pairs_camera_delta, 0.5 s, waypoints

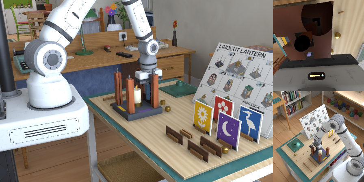R 56 25 1381, 3 94 34, 89 -18 42, 3. Base. Camera 1368, -3 -94 -33

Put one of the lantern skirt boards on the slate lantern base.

position x=+0 y=+1 z=-1 rotation rx=+0.0 ry=+0.0 rz=+0.0 grip=+12
